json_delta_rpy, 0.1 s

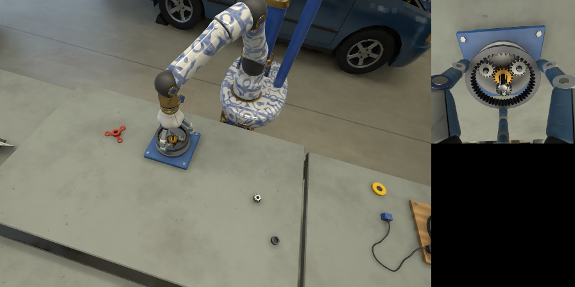R 487 -217 79, 1 0 -100, 54 84 1, 124, tips 0 -70 147, 60 35 147, -61 36 147. Base. Camera 937 18 774, -56 -8 -82, -29 95 11

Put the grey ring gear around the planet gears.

{"arm": {"position": {"x": 0.8, "y": 0.1, "z": -2.2}, "grip": 0.77}}
